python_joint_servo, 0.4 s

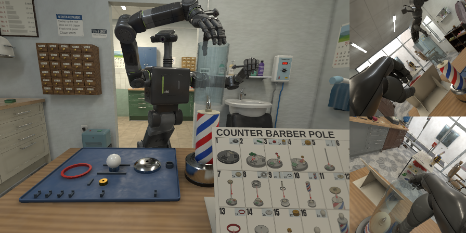R joints 138 20 -110 75 -87 71 -114, 582 -84 509, 20 9 -98, 97 -17 18, 96, tips 15 -16 120, 21 108 123, 4 106 124, -12 104 122, -28 103 103. L joints 48 84 -23 112 134 -39 -41, 443 269 426, 48 -51 -71, -39 60 -70, 16, tips 15 -31 124, 21 -62 125, 4 -62 126, -12 -62 122, -28 -65 109. Torso joints 313. Base. Camera 1103 -502 397, -87 45 -22, 45 89 2
right.servo_j([2.407, 0.355, -1.928, 1.313, -1.520, 1.236, -1.994])
right.gripper.move(0.096)
right.move_thumb(0.015, -0.016, 0.120)
right.move_index(0.021, 0.108, 0.123)
right.move_middle(0.004, 0.106, 0.124)
right.move_ring(-0.012, 0.104, 0.122)
right.move_little(-0.028, 0.103, 0.103)
left.servo_j([0.831, 1.459, -0.405, 1.963, 2.336, -0.688, -0.716])
left.gripper.move(0.016)
left.move_thumb(0.015, -0.031, 0.124)
left.move_index(0.021, -0.062, 0.125)
left.move_middle(0.004, -0.062, 0.126)
left.move_ring(-0.012, -0.062, 0.122)
left.move_little(-0.028, -0.065, 0.109)
torso.move(0.313)
base.move(0.000, 0.000, 0.000)

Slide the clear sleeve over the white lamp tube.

right.servo_j([2.403, 0.362, -1.932, 1.332, -1.529, 1.228, -1.977])
right.gripper.move(0.094)
right.move_thumb(0.015, -0.009, 0.121)
right.move_index(0.020, 0.092, 0.127)
right.move_middle(0.004, 0.104, 0.124)
right.move_ring(-0.012, 0.105, 0.122)
left.servo_j([0.831, 1.459, -0.405, 1.964, 2.336, -0.687, -0.717])
left.move_index(0.021, -0.063, 0.126)
left.move_middle(0.004, -0.063, 0.126)
